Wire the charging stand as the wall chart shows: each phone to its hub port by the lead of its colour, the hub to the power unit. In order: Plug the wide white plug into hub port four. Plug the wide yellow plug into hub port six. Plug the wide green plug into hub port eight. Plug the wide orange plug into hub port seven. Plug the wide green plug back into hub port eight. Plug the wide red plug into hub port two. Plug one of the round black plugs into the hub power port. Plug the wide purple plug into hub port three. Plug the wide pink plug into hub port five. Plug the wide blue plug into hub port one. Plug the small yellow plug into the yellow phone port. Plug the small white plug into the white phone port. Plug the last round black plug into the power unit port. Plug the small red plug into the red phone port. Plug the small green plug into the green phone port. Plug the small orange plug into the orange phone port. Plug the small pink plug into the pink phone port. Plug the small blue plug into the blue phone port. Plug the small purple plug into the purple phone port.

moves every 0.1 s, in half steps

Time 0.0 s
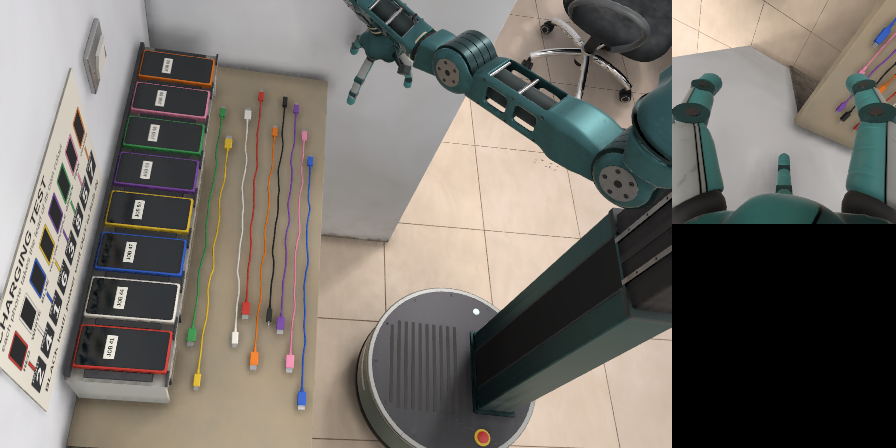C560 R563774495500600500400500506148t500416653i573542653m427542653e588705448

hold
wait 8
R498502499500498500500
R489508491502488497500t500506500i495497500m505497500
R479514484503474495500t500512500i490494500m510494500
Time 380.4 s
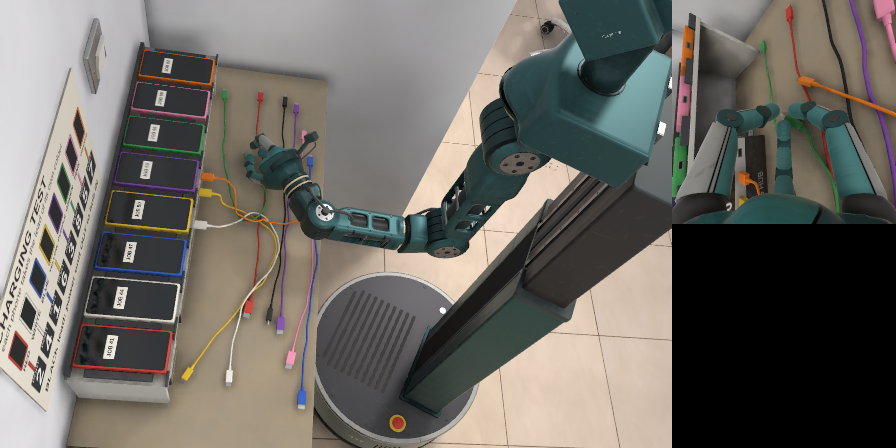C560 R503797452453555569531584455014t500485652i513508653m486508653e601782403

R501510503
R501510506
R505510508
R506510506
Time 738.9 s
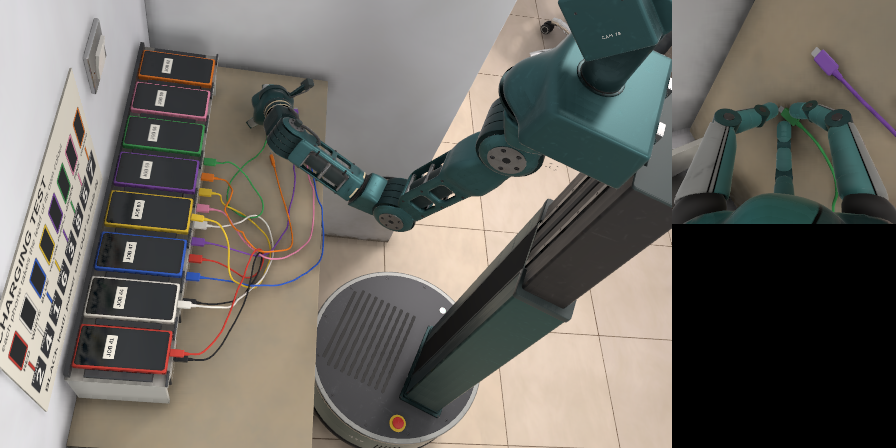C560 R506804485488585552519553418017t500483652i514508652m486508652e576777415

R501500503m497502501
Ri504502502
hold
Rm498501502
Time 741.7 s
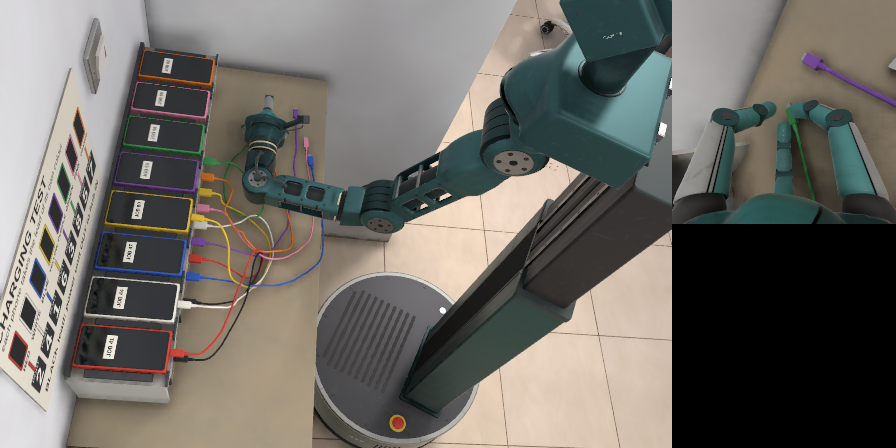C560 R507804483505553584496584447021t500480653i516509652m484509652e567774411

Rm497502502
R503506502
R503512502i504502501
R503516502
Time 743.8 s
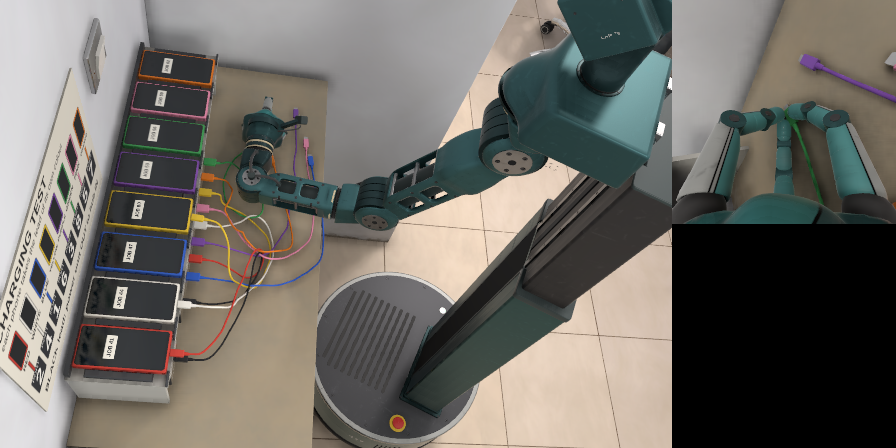C560 R507804484508554584495584446008t500492649i513507651m488507651e564773412

R502486501
R500474500i492495496
R500462500
R500472500
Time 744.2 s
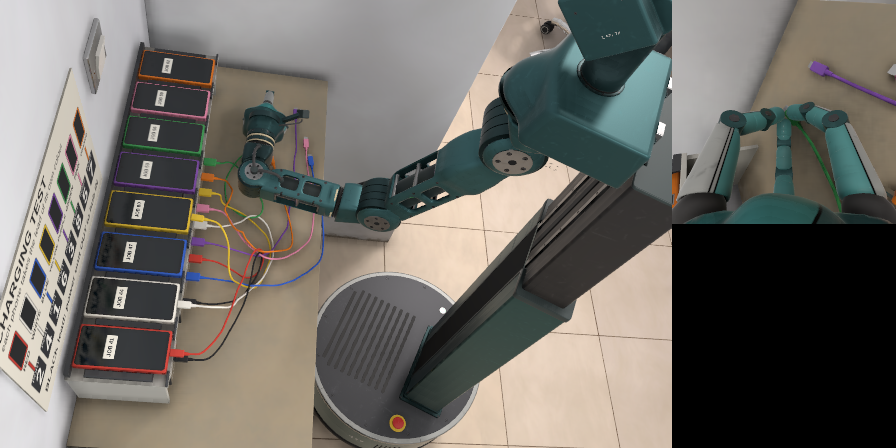C560 R507798484508554584495584446005t500492649i511506651m490506650e566774412

hold
hold
hold
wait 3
R503514499
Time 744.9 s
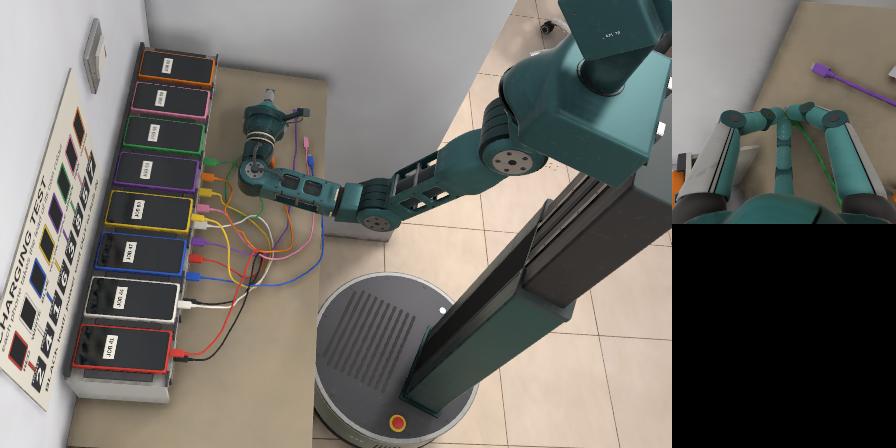C560 R507797484508554584495584446005t500492649i511507651m490506650e566774412

R503526499
R503526499
R500518500
R500512500
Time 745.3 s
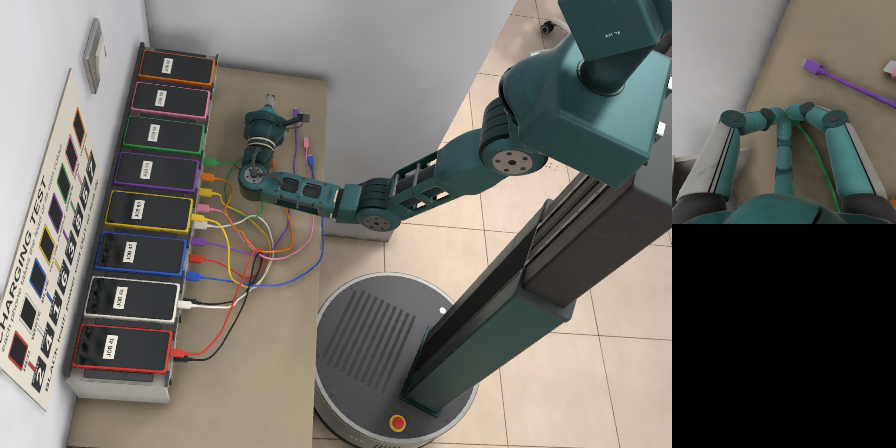C560 R508802484508554584495584447005t500492649i511507651m490506650e566774412

R500508500
hold
hold
R500502500
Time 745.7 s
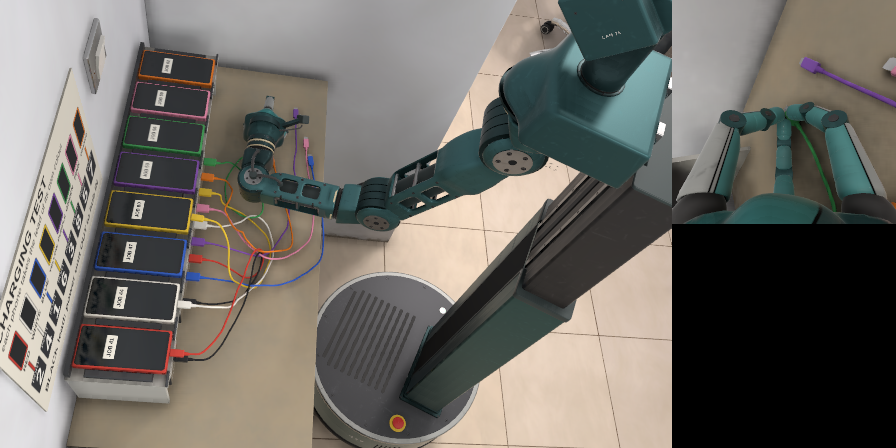C560 R508803484508554584495584447005t500492649i511506651m490506651e565773412

Ri494497497m505497497
R500504500t500497502i498499499m502499499
Rt500493503i502501501m498501501
R501506498t500493504i503502502m497502502
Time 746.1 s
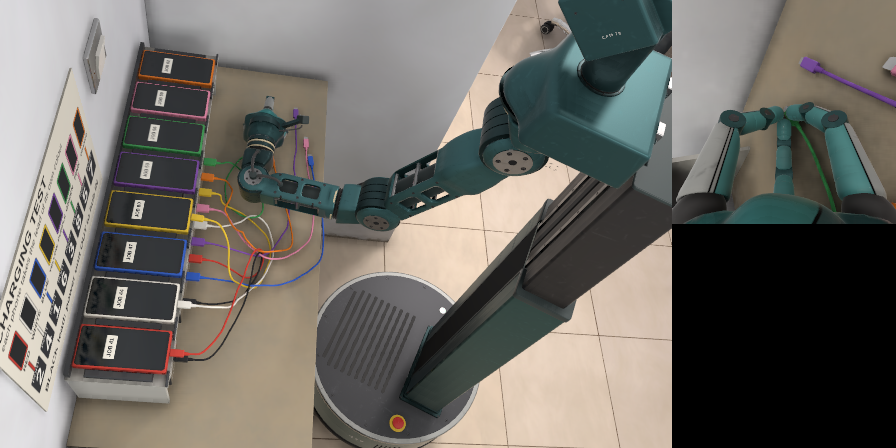C560 R508803484508554584495584447007t500489650i511506651m489506651e565773412

R499506497t500495502i504502502m496502502
R499506497i504502502m496503502
R501510498
R500512500i502501501m497502501
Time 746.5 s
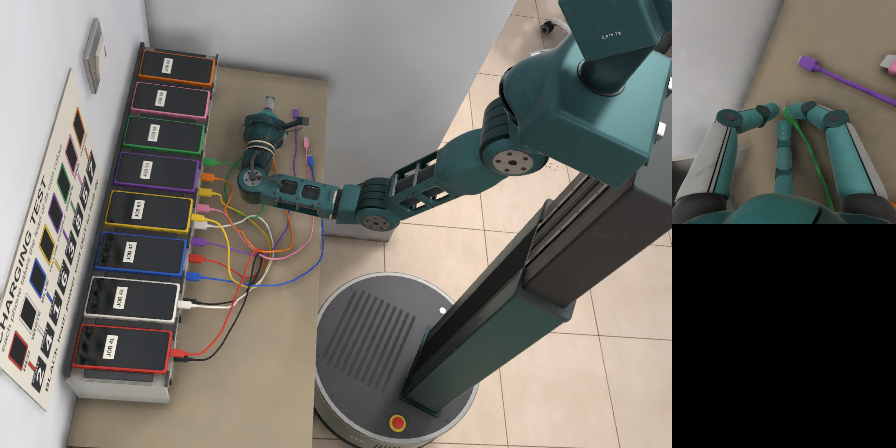C560 R508804483508553584495585447015t500484652i513508652m487508652e565773412

R500514500
Ri503502501
R500514500
hold
hold
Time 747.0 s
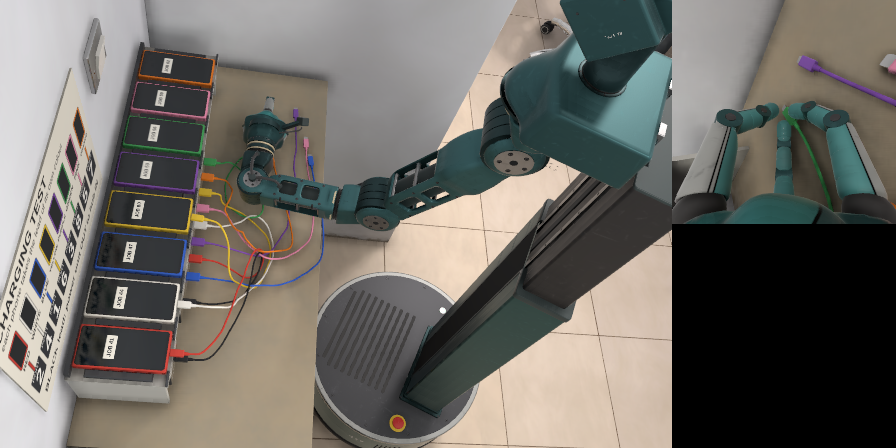C560 R508804483508553584495585447014t500484652i513508652m487508652e565773412

Rt500505500i502501501m499501501
R500516500t500503499i497498499m503498499
R500518500t500506497i493496496m507496496
Rt500505497i492495496m508495496
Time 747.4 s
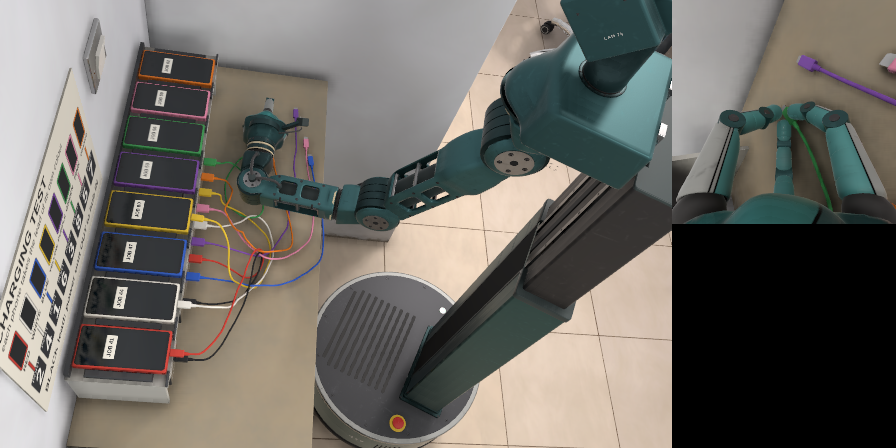C560 R508804483508553585495585447009t500489651i512507651m488507651e564773412

R500518500
R500518500
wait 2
R500520500
R500518500
R500514500
R500510500
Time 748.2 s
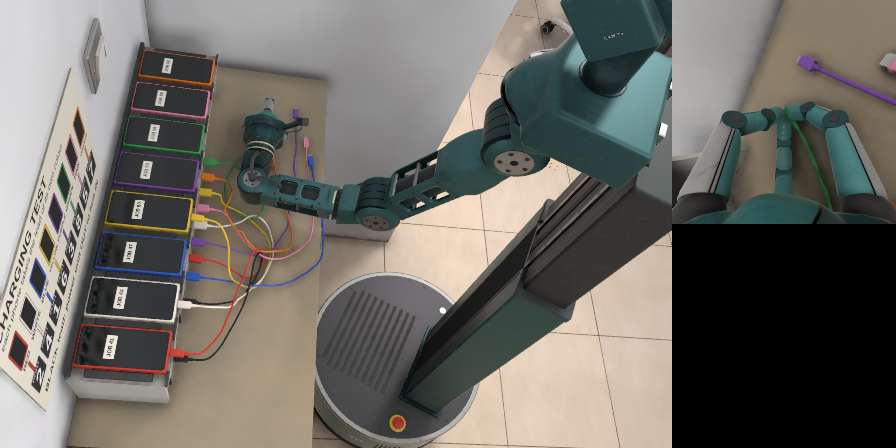C560 R508804483508553584495585447007t500492649i512507651m488507651e564773412

R500504500
R500498500
R500494500
R500488500
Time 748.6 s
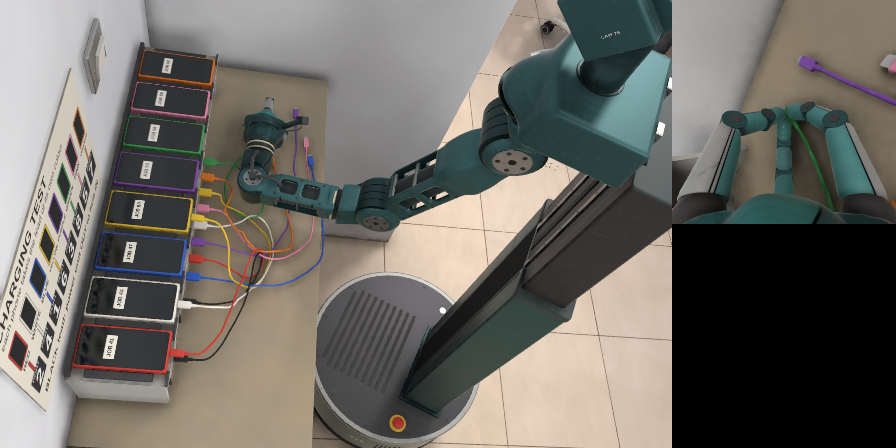C560 R508803483508554584495584446007t500492649i512507651m488507652e565773411

R500472500
R500462500
R503474499
hold
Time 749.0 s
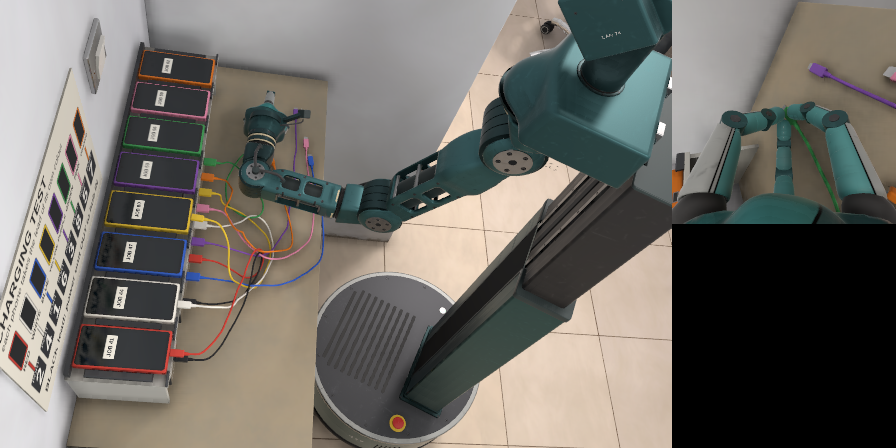C560 R508798483508554584495584446007t500492649i512507651m488507652e566774411

R500500500
hold
hold
hold
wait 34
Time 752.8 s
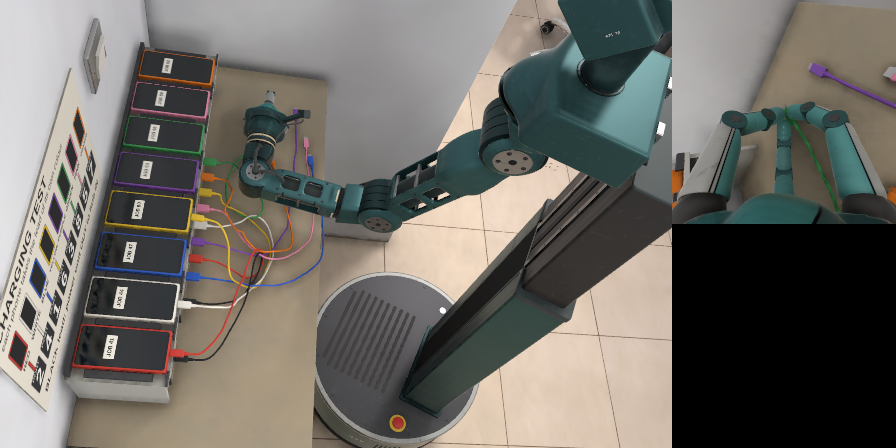C560 R508798483508554584495584446007t500492649i512507651m488507652e566774411

R493488493502488501500
R484476485503474502500
R476468475505458503500
R473466468506448502500
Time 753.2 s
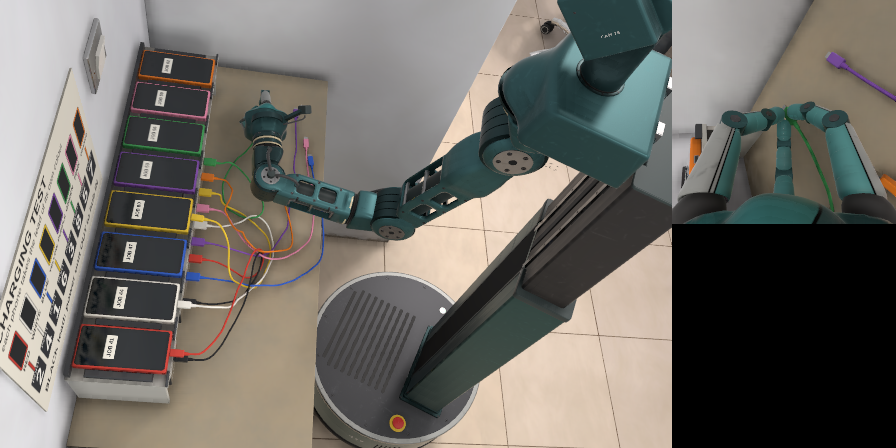C560 R503793479488552585506586448007t500492649i512507651m488507652e574777409

R474468462506442502500
R476474460506440502500
R479480458504440500500
R480484456504442500500
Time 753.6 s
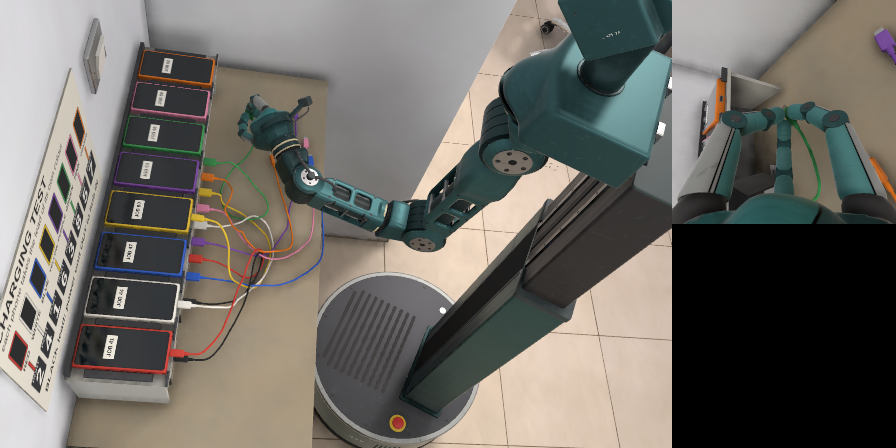C560 R497787470453549574526587458007t500492649i512507651m488507652e591781406

R482488455503444502500
R482490455502446504500
R483492453502446504500
R484494454503448507500
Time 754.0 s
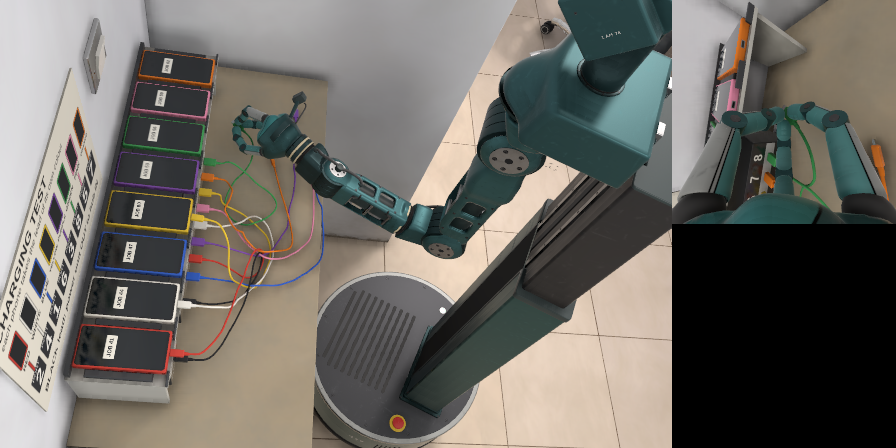C560 R492785460427546551538589473007t500492649i512507651m488507652e602782404

R486498455503452507500
R488500456501456506500
R487500454502454508500
R488502449503452509500
